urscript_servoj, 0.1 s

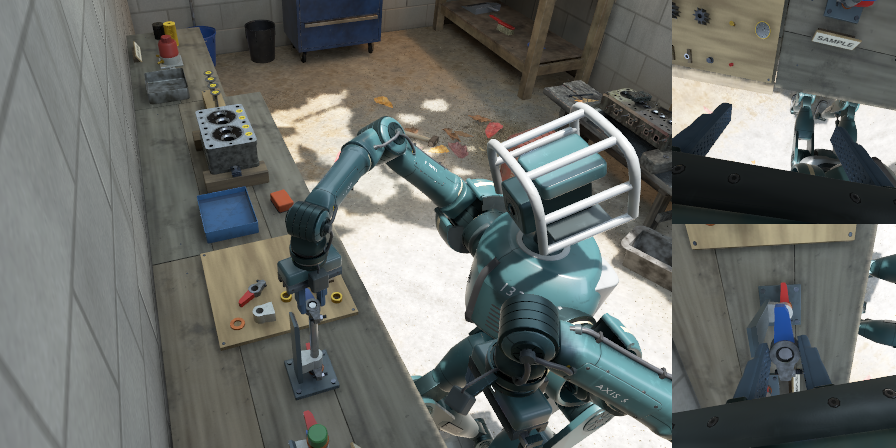R joints 135 10 -122 72 -42 88 125, 486 -55 1037, 0 -1 -100, -98 -21 0, 31. L joints 170 52 -132 93 134 -115 33, 329 332 1155, 0 0 -100, 0 -100 0, 110. Torso joints 251. Base. Camera 642 637 1844, -22 -73 -65, -96 29 0
servoj([2.3649, 0.1752, -2.1282, 1.2501, -0.7266, 1.5438, 2.1867]) # right
rq_move(183) # right
servoj([2.9628, 0.9126, -2.3036, 1.6212, 2.3346, -2.0129, 0.5803]) # left
rq_move(0) # left
set_torso([0.251])
set_base([0.000, 0.000, 0.0000])

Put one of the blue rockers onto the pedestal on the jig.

servoj([2.3773, 0.1130, -2.1851, 1.2767, -0.7530, 1.5272, 2.2087]) # right
rq_move(197) # right
